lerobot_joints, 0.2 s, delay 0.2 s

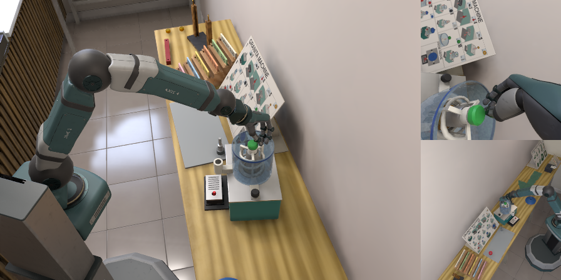R joints 56 28 100 12 -28, 406 -514 1070, -17 -26 -95, 83 -56 0, 0, tips 12 41 124, 24 56 126, 6 58 126. Torso joints 692. Base. Camera -385 -654 1954, 63 25 -74, 31 -95 -6
{"j1.pos": 55.8, "j2.pos": 27.7, "j3.pos": 99.7, "j4.pos": 11.8, "j5.pos": -27.8, "grip.pos": 0, "thumb_x.pos": 12.4, "thumb_y.pos": 41.3, "thumb_z.pos": 123.7, "index_x.pos": 23.6, "index_y.pos": 55.6, "index_z.pos": 125.5, "middle_x.pos": 6.4, "middle_y.pos": 57.6, "middle_z.pos": 125.6, "t1.pos": 692.2, "forward.pos": 0.0, "left.pos": 0.0, "turn_left.pos": 0.0}

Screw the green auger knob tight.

{"j1.pos": 56.4, "j2.pos": 28.4, "j3.pos": 98.1, "j4.pos": 15.1, "j5.pos": -17.4, "grip.pos": 0, "thumb_x.pos": 15.7, "thumb_y.pos": 51.0, "thumb_z.pos": 122.0, "index_x.pos": 22.9, "index_y.pos": 46.5, "index_z.pos": 124.2, "middle_x.pos": 6.5, "middle_y.pos": 49.5, "middle_z.pos": 124.0, "t1.pos": 692.1, "forward.pos": 0.1, "left.pos": 0.0, "turn_left.pos": 0.0}
